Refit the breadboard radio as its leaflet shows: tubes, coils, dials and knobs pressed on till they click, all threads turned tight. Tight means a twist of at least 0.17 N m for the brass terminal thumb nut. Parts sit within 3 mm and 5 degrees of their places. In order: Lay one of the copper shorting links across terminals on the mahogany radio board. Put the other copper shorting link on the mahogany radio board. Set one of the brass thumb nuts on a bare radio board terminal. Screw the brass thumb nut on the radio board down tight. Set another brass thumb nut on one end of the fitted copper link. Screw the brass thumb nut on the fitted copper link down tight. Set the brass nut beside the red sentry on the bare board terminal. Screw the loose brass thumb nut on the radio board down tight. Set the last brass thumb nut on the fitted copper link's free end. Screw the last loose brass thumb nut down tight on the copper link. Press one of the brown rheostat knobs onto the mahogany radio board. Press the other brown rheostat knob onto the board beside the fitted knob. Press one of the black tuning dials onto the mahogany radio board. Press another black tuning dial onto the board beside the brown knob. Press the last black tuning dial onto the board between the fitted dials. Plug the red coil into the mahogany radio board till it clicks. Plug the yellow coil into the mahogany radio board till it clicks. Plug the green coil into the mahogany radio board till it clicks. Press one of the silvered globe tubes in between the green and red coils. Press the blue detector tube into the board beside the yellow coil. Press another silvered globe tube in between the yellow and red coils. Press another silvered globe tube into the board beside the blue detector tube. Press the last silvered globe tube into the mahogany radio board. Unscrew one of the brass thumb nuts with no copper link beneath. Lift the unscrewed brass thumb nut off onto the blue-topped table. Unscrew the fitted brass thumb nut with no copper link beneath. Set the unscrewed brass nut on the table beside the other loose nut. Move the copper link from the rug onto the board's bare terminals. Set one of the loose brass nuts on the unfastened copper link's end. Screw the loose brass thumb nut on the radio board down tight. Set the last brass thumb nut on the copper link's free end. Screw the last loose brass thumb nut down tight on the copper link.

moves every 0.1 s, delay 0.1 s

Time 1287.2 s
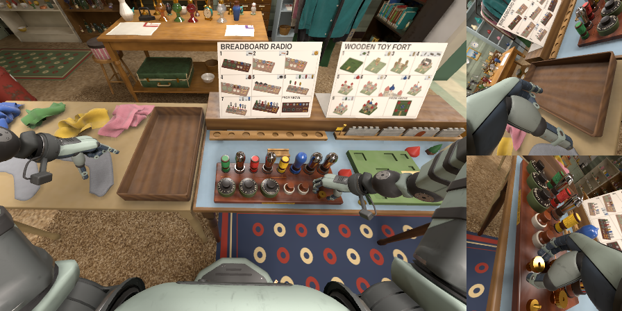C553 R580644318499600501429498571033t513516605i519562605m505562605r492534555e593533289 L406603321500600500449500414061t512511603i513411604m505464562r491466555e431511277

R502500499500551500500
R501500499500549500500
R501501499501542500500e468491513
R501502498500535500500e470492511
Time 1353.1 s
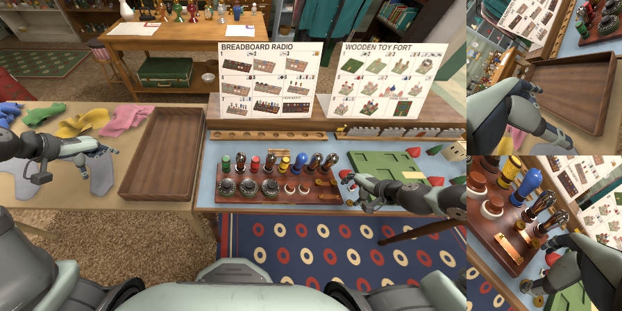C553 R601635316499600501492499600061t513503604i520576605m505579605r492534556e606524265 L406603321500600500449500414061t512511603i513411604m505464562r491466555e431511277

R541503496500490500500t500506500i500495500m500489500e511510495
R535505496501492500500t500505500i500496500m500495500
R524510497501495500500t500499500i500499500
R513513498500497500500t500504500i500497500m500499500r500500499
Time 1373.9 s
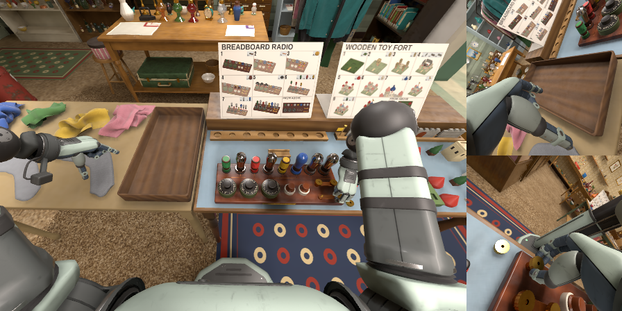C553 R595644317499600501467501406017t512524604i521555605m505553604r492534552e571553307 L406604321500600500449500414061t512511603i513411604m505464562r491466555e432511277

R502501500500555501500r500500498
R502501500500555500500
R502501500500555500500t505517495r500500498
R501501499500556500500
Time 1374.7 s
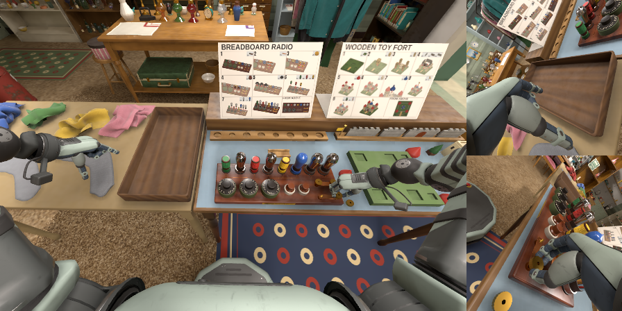C553 R595644318499600501406498535017t513524604i520555605m505552605r492534548e601540287 L406603321500600500449500414061t512511603i513411604m505464562r491466555e431511277

R501501499500555500500t503519494i498489497m500494498
R501501499500555500500
R501501499500555500500r500501499
R501501499500550500500
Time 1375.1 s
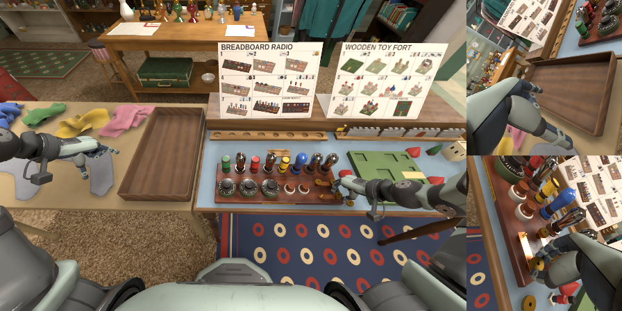C553 R595644318498600500461499592017t512524604i520554606m505552605r492535547e601532281 L406603321500600500449500414061t512511603i513411604m505464562r491466555e431511277

R501501499500543499500e477488510
R501502499500539499500
R501501499500536500500
R501501499500534500500
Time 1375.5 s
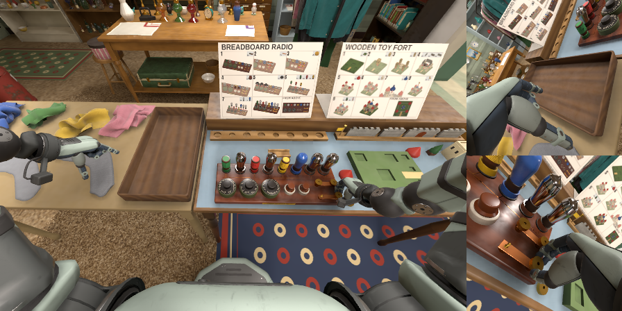C553 R595644317498600501526500597017t512524604i520554606m505552605r492536546e593528284 L406603321499600500449500414061t512511603i513411604m505464562r491466555e431511277

R500502500500533500500
R500501500500534500500
R501501500500538500500
R501501500500540500500
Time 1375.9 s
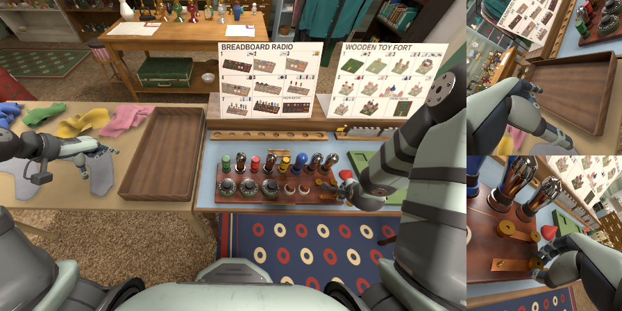C553 R595644317498600501568501573017t512524604i520555606m505552605r492536546e570528295 L406603321499600500449500414061t512511603i513411604m505464562r491466555e431511277

R501501500500546500500
R501502500499552500500
R500501500499555500500
R500501500500554500500
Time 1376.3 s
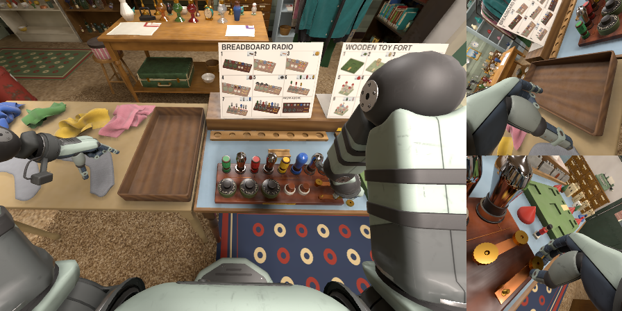C553 R595644316498600501599502516017t512524604i520554606m505552605r492536546e555531299 L406603321500600500449500414061t512511603i513411604m505464562r491466555e432511277

R500501500500538500500
R501501500499517500500
hold
R501501500500501501500
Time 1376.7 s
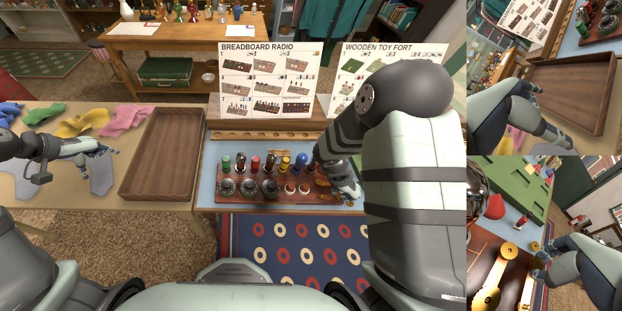C553 R595644316499600501593501464017t512524604i520554606m505552605r492536546e556534301 L406603321500600500449500414061t512511603i513411604m505464562r491466555e432511277

hold
Rt504516496i498490497
R501501500500499500500t502507499i499496499m500498499
R501501500500498500500t500500499i500501500m500501500
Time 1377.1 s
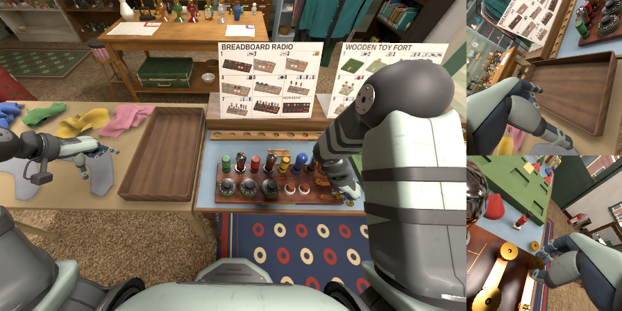C553 R595644316499600501593501463017t512524604i520554606m505552605r492536546e557534301 L406603321500600500449500414061t512511603i513411604m505464562r491466555e432511277

R500502499500495501500t500500499
R501502499500490501500t500500499i500501500m500501500
R501501500500474500500t500499500i500501500m500501500
R501501500501457500500t500498500i500502500m500502500
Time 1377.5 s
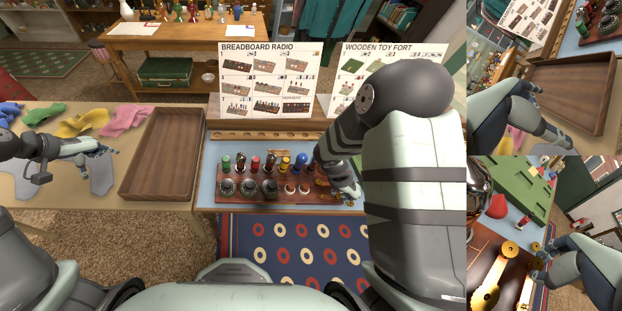C553 R595644316498600500596502471020t512522604i520556606m504554605r492536546e556533301 L406603321500600500449500414061t512511603i513411604m505464562r491466555e432511277

R501501499501448500500t500494501i500506500m500507500r500499502
R501501499500447500500m501508500r500498505
R502501499500452500500t501497500r500497505
R502501500501459501500m501502500r500499505e528492492
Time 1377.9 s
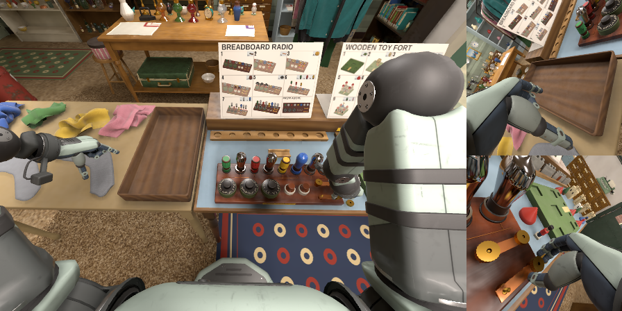C553 R595644316498600500592501538031t511517605i520561606m505560605r492535549e557530299 L406603321500600500449500414061t512511603i513411604m505464562r491466555e432511277

R501501500501464501500r500500504
R501501500500465500500r500500503
R502501499500466500500r500500502
R503501500501466500500
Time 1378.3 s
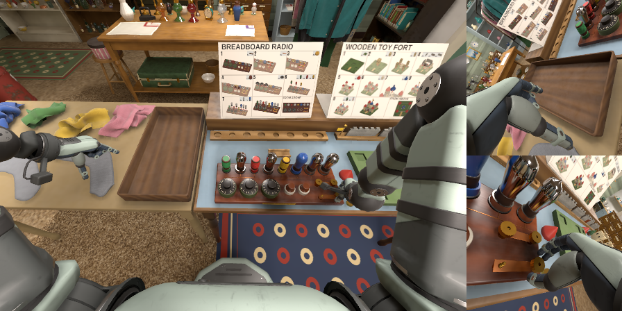C553 R594644317498600500559501581033t512517604i520562606m506562605r492534554e574527294 L406603321500600500449500414061t512511603i513411604m505464562r491466555e432511277

R502501500501464500500i500500499
R501501500500460500500
R501501500500456500500
R501500500501452500500
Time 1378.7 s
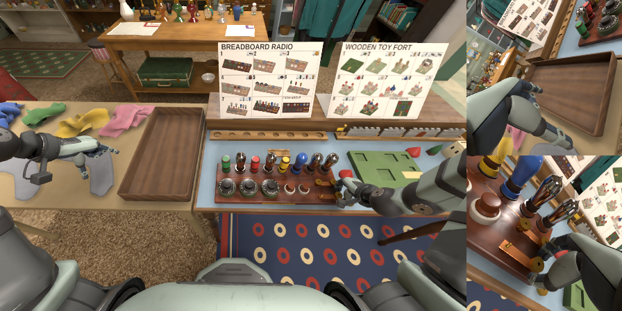C553 R594644317498600500510500599033t512517604i520562605m506562605r492534555e596529283 L406603321500600500449500414061t512511603i513411604m505464562r491466555e431511277

R501501500501448500500
R501502500500446500500
R501502500500446500500
R500501499500445501500
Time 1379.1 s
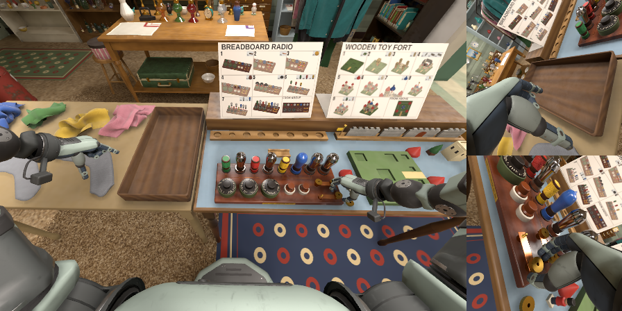C553 R595643318499600501441498581033t512517604i520562605m506562605r492534555e603534281 L406603321500600500449500414061t512511603i513411604m505464562r491466555e431511277

R500501499500445501500
R500501499500446500500
R500501499500446500500
R499501499500446500500
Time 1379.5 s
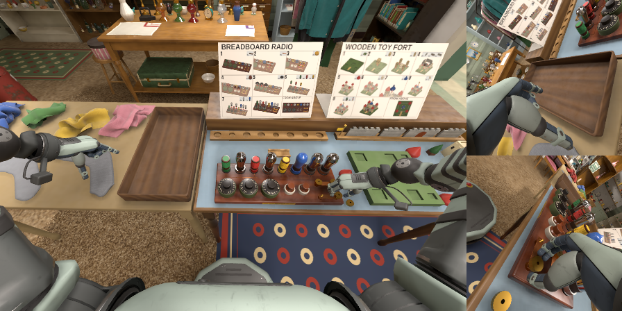C553 R594643318498600502401498514033t512517604i520562605m506562605r492534555e600542289 L406603321500600500449500414061t512511603i513411604m505464562r491466555e431511277

R500501499500446500500
R500502499500446500500
R500502498500446500500
R500501498500446499500
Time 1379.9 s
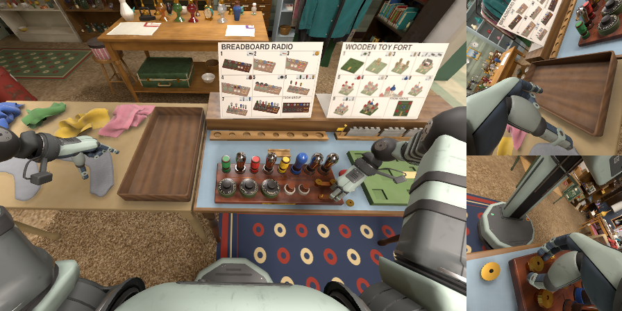C553 R594644317498600501421499439033t512517604i520562605m506562605r492534555e589549299 L406603321499600500449500414061t512511603i513411604m505464562r491466555e431511277

R500501499500449499500
R500501500500467500500
R501501500500486501500
hold
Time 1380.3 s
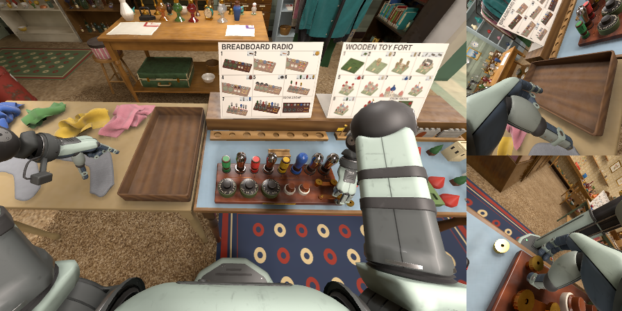C553 R594644317499600501477501403033t512517604i520562605m506562605r492534555e567554308 L406603321500600500449500414061t512511603i513411604m505464562r491466555e432511277

R502501499
Rt500501500m500498500
R500501499500501500500t500504500i500496500m500495500
R501501499500502500500t500508500i500493500m500492500
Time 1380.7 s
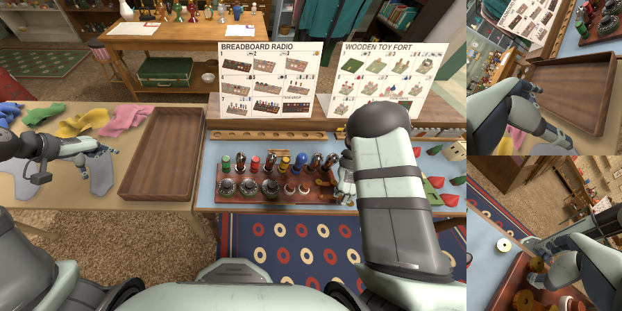C553 R594644317498600501479500402032t512517604i520562605m506562605r492534555e566554308 L406603321499600500449500414061t512511603i513411604m505464562r491466555e431511277

Rt500510500i500490500m500495500
Rt500503500i500496500m500494500
Ri499500500m500499500
Rt501507498i499497499m499496498r500500499
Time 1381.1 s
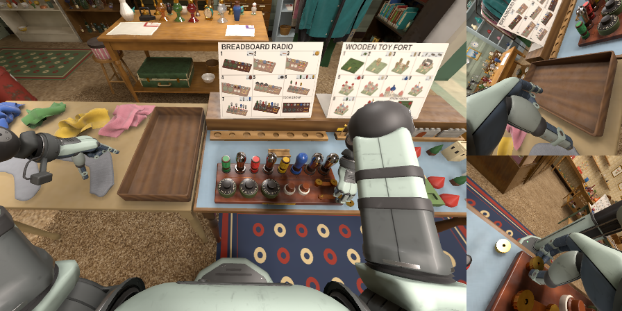C553 R595644317498600501478500403020t512523605i520556605m506555606r492534555e567554308 L406603321500600500449500414061t512511603i513411604m505464562r491466555e431511277

Rt502515495i499493498m499493497r500500497
R501501499500503500500t502518494i499492497m499492496
R501501499500521500500t502516495
R501501499500542500500t502517495i499491498m500492497r500500498
R502501499500553500500r500500498
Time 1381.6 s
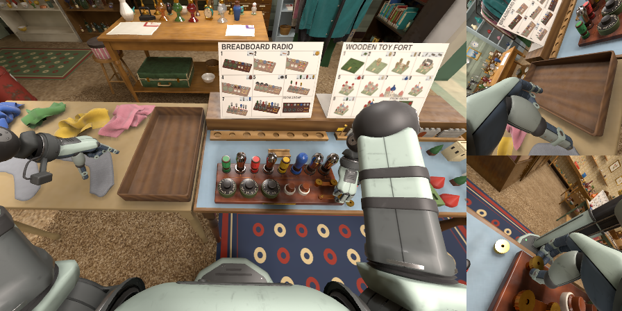C553 R595644317498600501467500406017t512525604i520555605m504553604r492534552e572553307 L406603321500600500449500414061t512511603i513411604m505464562r491466555e432511276

R502501500500555500500r500500498
R502501500500556500500
R502501499500556501500i498491497r500500498
R501501499500556501500t504514496i498492498m500494498
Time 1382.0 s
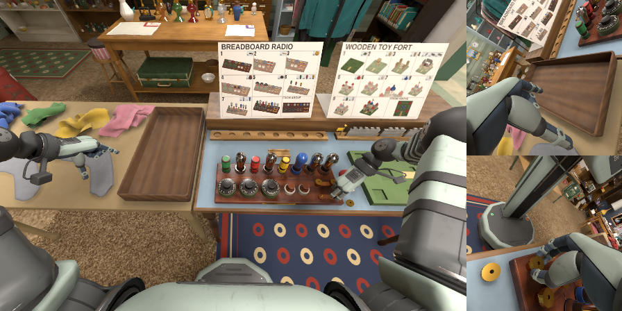C553 R595644318499600501410499457016t511525604i521555605m505553605r492534550e593547297 L406603321500600500449500414061t512511603i513411604m505464562r491466555e431511277

R501501499500555500500t504512497i498493498r500501498
R501501499500555500500t504511497i499494498m500495499
R501501499500555500500t503514496i499493498m500495498
R502501499500555500500t503516495i499492498m500494498r500501499
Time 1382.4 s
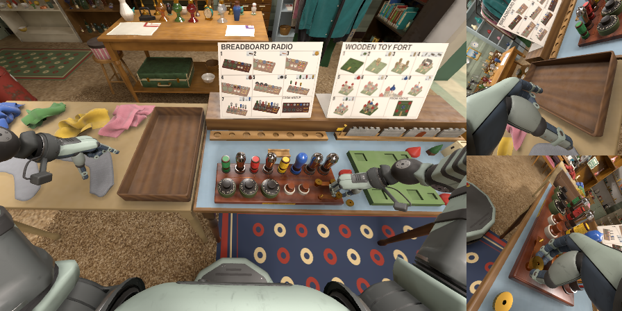C553 R594644318498600501407498536017t512524604i520555605m505553605r492535548e601539287 L406603321500600500449500414061t512511603i513411604m505464562r491466555e431511277

R501501499500555500500t503518494
R501501499500555500500
R501501499500554500500t504518494i498492497r499501500
R501501499500549500500
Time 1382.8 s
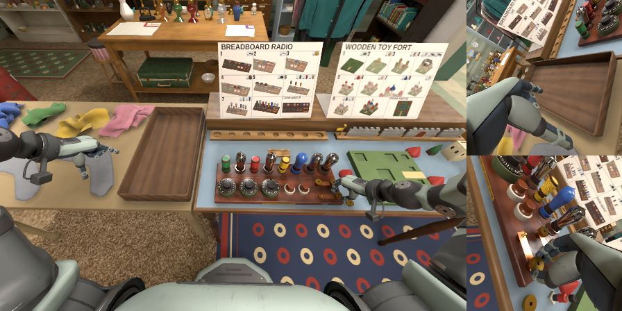C553 R595644318498600501463499593017t511524604i521555605m505553605r492536547e602532280 L406603321500600500449500414061t512511603i513411604m505464562r491466555e431511277

R501501499500543500500e473488515
R500502499499539499500e462489522
R500502499499536499500
R500501500500534500500
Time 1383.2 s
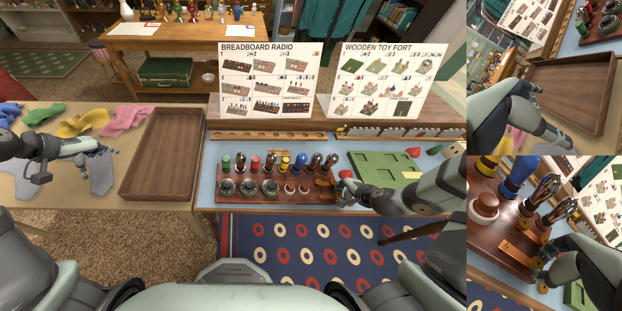C553 R595644317498600500527500596017t512525604i520555605m505553605r491536547e592528285 L406603321499600500449500414061t512511603i513411604m505464562r491466555e431511277

R500501500500533500500
R500502500500534500500
R500501500500536499500
R501501500499538499500
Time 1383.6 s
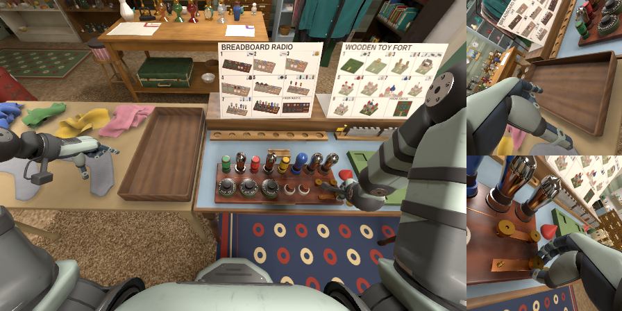C553 R595644316497600501569501572017t512525604i520555605m505553605r491536547e570528296 L406603321499600500449500414061t512511603i513411604m505464562r491466555e431511277

R501502501499544500500
R501502501499551500500
R501501501499555499500
R500501501499554499500
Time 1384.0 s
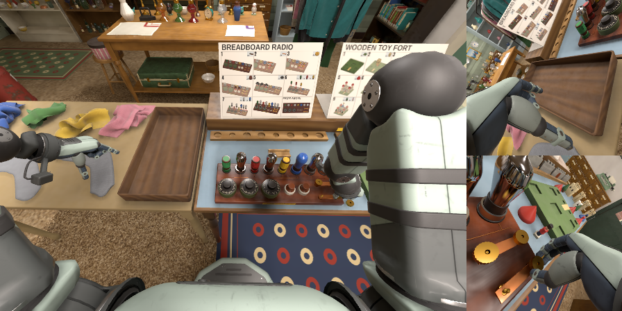C553 R595644316497600501599503517017t511524604i520555605m505553605r491536547e556531299 L406603321500600500449500414061t512511603i513411604m505464562r491466555e432511277

R500501500499538499500
R501501500500517500500
hold
hold
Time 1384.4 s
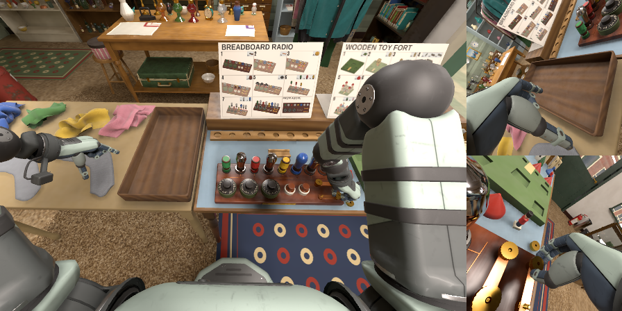C553 R595644316498600501593502464017t511524604i520555605m505553605r491536547e557534301 L406603321500600500449500414061t512511603i513411604m505464562r491466555e432511277

Rt503511497i499495498m500496498
R501501500499499500500t501502500i500499500m500499500
R501501500499495500500t500499500i500501500m500501500
R501501500500488500500
R501501500500471500500t500500499i500501500m500501500
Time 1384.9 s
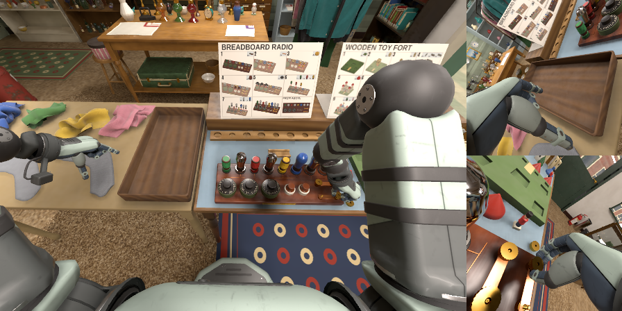C553 R595644316499600500595501468020t511522604i520556605m505554605r491536547e556533301 L406603321500600500449500414061t512511603i513411604m505464562r491466555e432511277

R501502500500455500500i500501500m500501500
R501501499500447500500t500497500i500504500m500504500
R501501499500447501500t501494500i500506500m500509499r500499503
R501501500501453501500r501498505e519493494
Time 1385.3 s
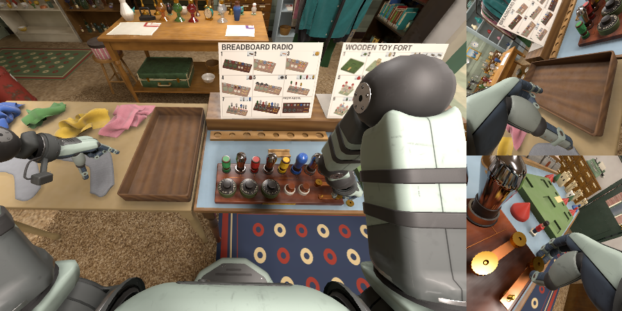C553 R595644316499600500598501522023t511521604i520557605m505556605r491536547e555531299 L406603321500600500449500414061t512511603i513411604m505464562r491466555e432511277

R502501500501460500500t501497500m500504500r501498506e524493493
R501501500501463500500
R501501500500465500500r500499503
R502501500500466500500r500500502
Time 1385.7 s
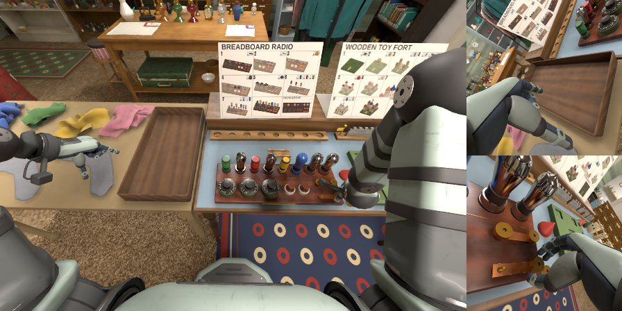C553 R595644317498600501567501575034t512516604i520562605m505563605r492534553e568528296 L406603321500600500449500414061t512511603i513411604m505464562r491466555e432511277

R503501500500466500500
R502501500500464501500
R501501500501460501500
R500501500501457500500
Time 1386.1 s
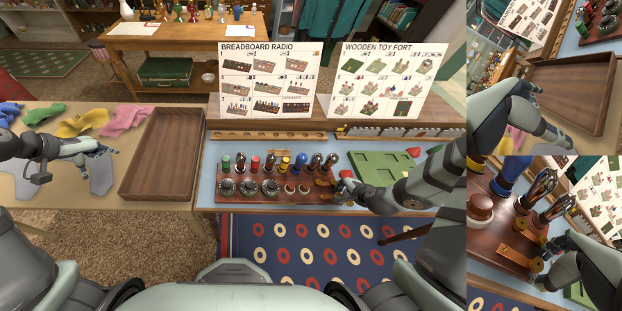C553 R595644317499600500523500597034t512516604i520562605m505563605r492534555e592528285 L406603321500600500449500414061t512511603i513411604m505464562r491466555e431511277

R501501500501452500500
R501501500500447500500
R501501500500446500500
R501501500500445500500
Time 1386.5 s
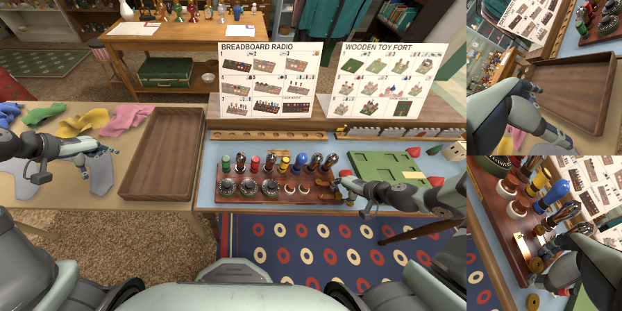C553 R594644318499600501457499590034t512516604i520562605m505563605r492534555e602532280 L406603321500600500449500414061t512511603i513411604m505464562r491466555e431511277

R500502499500445501500
R500501499500446501500
R500501499500446500500
R500501499500446500500
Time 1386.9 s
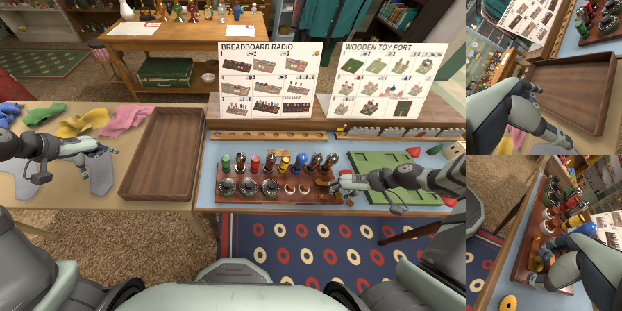C553 R594644318498600501405498532034t512516604i520562605m505563605r492534555e601540287 L406603321500600500449500414061t512511603i513411604m505464562r491466555e431511277

R499502499500446500500
R500502499500446500500
R500501499500446500500
R500501498500446500500
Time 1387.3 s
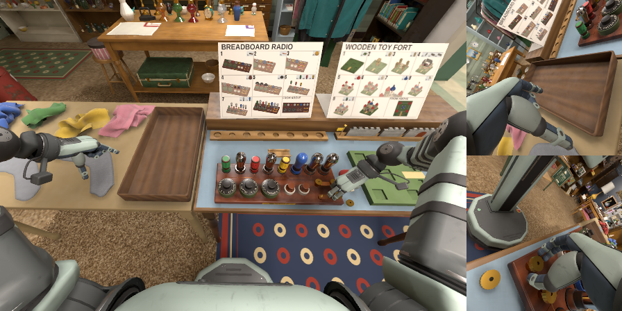C553 R594644318498600502411499455034t512516604i520562605m505563605r492534555e592548297 L406603321500600500449500414061t512511603i513411604m505464562r491466555e431511277

R500501498500447500500
R500501499500451500500
R500501500500470500500
R501501500500490500500
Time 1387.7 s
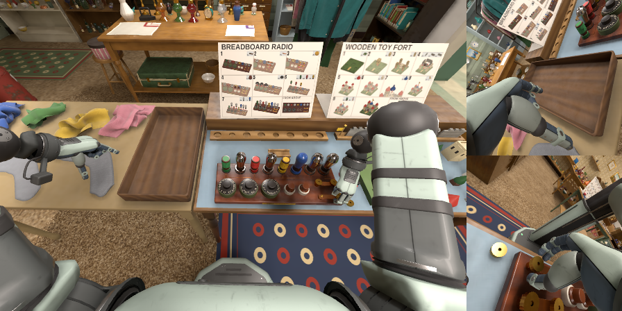C553 R594644317498600501468500405034t512516604i520562605m505563605r492534555e571553307 L406603321499600500449500414061t512511603i513411604m505464562r491466555e431511277

hold
R502501499500500500500
hold
Rt501501500i500499500m501498500
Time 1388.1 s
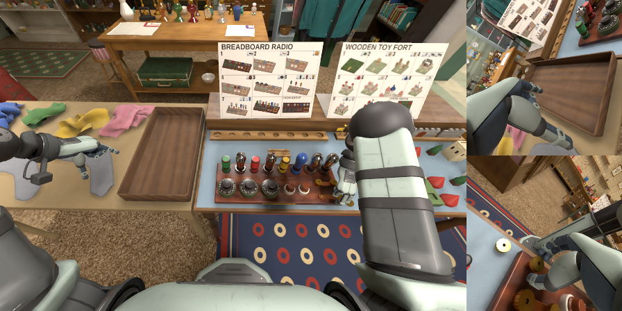C553 R594644317498600501477500403034t512516604i520562605m505563605r492534555e567554308 L406603321499600500449500414061t512511603i513411604m505464562r491466555e431511277

R501501499t501505500i500496500m501495500
Rt500508500i500492500m500492500
Rt500510500i500490500m500490500
Rt500506500i500496500m500495500
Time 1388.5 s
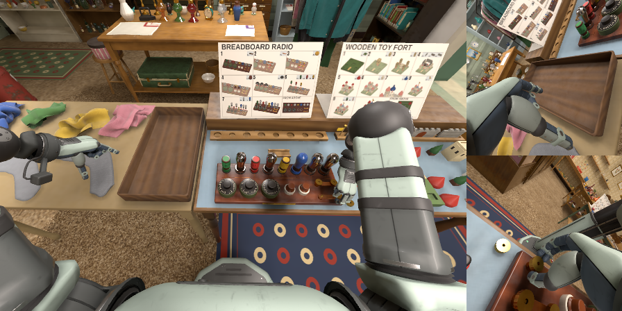C553 R594644317498600501477500403025t513520604i520558605m506558605r492534555e567554308 L406603321500600500449500414061t512511603i513411604m505464562r491466555e431511277

Rt500499500i499500500m500500499
Rt501506498i499497499m500498498
Rt501513496i499493498m499494497r500500497
R501501500500505500500t502517494i499491497m499492497
R502501500500525500500t502516495
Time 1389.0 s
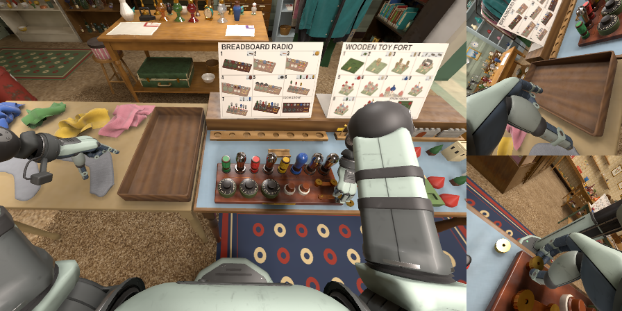C553 R594644317498600501476500403018t513524604i520556605m505554604r492534554e567554308 L406603321500600500449500414061t512511603i513411604m505464562r491466555e431511277

R502501500500544500500t502516495i498491497m500492497r500500498
R502501499500554500500m500493498r500500498
R502501500500555500500r500500498
R502501500500556500500i499491498r500500498
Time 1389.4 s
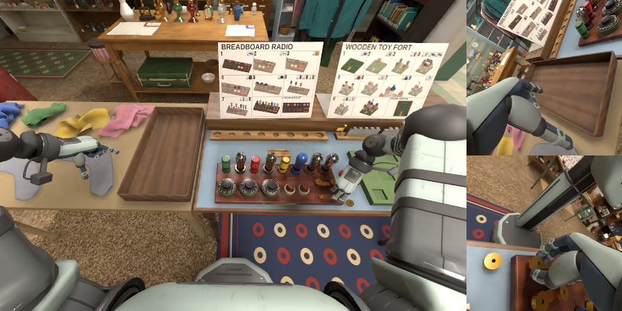C553 R594644317499600501424499435017t511525604i520555605m504553604r492534551e585550302 L406603321500600500449500414061t512511603i513411604m505464562r491466555e431511277

R502501500500556500500
R502501499500556500500t503513496i499492498m501495498r500501498
R502501499500556500500t502510497i499493498m501496498
R501501499500555500500t503511497r500501498
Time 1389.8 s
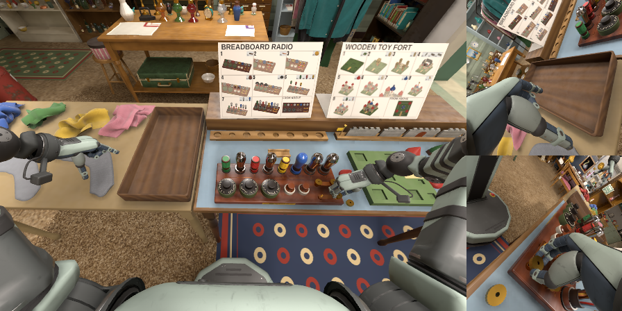C553 R595644318499600501401499512017t512525604i520555605m505553605r492535549e598543291 L406603321500600500449500414061t512511603i513411604m505464562r491466555e431511277

R501501499500554500500t503513496i498492498m500495498
R501501499500555500500t503516495i498492498m499494498r500501499
R501501499500555500500t504517495i498492498
R501501499500555500500
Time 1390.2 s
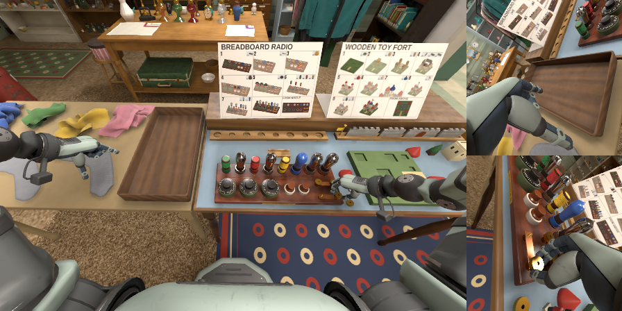C553 R595644318498600500440499580017t511524604i520555605m505552604r492536547e602535282 L406603321500600500449500414061t512511603i513411604m505464562r491466555e431511277

R501501499500553500500
R500501499500547499500
R500501499500542499500e474488513
R500501499500538500500
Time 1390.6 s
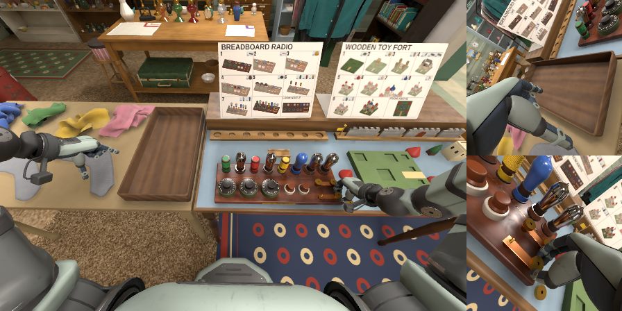C553 R595644317498600500517500599017t512524604i520555605m504552604r492536547e596528283 L406603321500600500449500414061t512511603i513411604m505464562r491466555e431511277

R500501500500535500500
R500502500500534499500
R500502500500533499500i499490497
R500501500500535500500
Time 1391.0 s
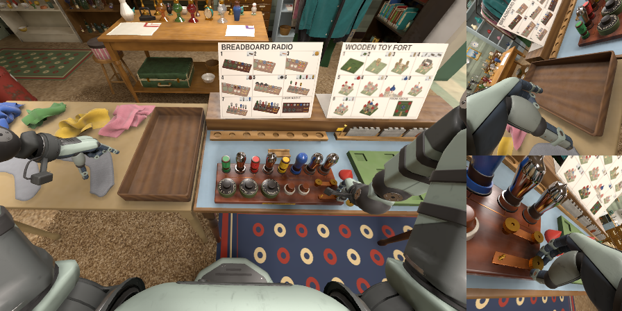C553 R595644317498600501557500582016t512525604i520555605m504552605r492536547e581527291 L406603321499600500449500414061t512511603i513411604m505464562r491466555e431511277

R500501501499538500500
R500502501499541499500
R500502501500547499500
R501501501500553500500
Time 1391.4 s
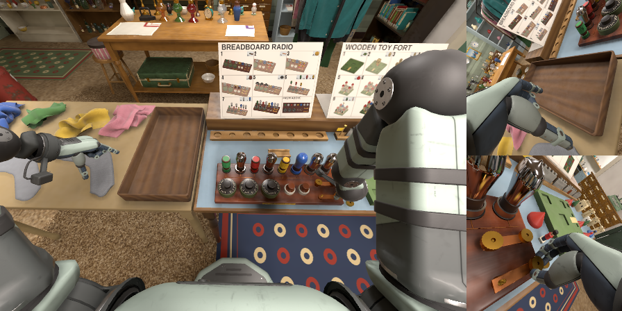C553 R595644316498600500592502539016t511524604i521555605m504552605r492536547e560530299 L406603321500600500449500414061t512511603i513411604m505464562r491466555e432511277

R501501501499555500500
R500501501499550499500
R500501501499531499500
R501501501500512500500
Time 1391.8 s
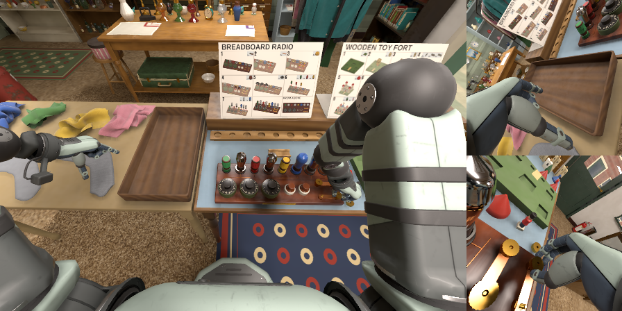C553 R595644316499600500594501465016t511524604i521554605m504552605r492536547e557534301 L406603321500600500449500414061t512511603i513411604m505464562r491466555e432511277

hold
hold
R501501501500499500500t504512497i498494498m500497499
R501501500500497500500t501504499i500498499m500499499
R501501500500493500500t500499500i500501500m500501500
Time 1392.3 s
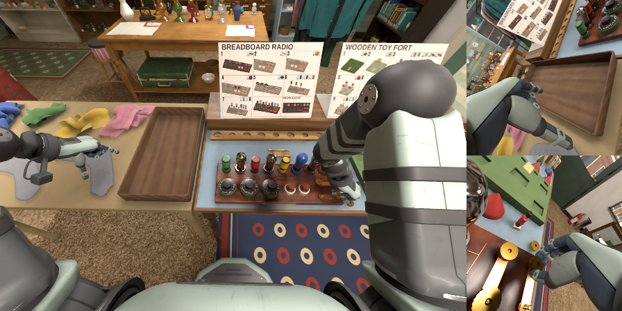C553 R595644316499600501593501464017t511524604i520554605m504552605r492536547e558534301 L406603321500600500449500414061t512511603i513411604m505464562r491466555e432511277

R501501500499487501500
R501501500500471501500i500501500m500501500
R501502500500455500500t500500499i500501500m500501500
R501502499500447500500t500497500i500503500m500503500
